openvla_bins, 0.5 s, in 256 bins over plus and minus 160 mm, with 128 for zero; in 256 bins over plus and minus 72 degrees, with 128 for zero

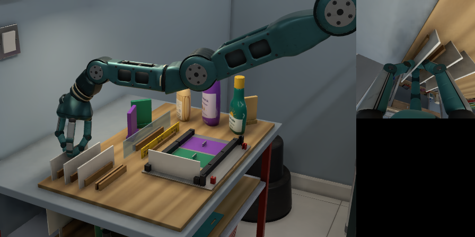R -290 89 1337, -14 98 14, 89 18 -42, 3, tips 0 -11 153, 8 5 152, -8 4 152. Base. Camera 1519, 0 -92 -38

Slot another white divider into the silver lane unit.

128 120 125 128 128 128 16 128 133 125 125 124 125 132 125 124 128 128 128
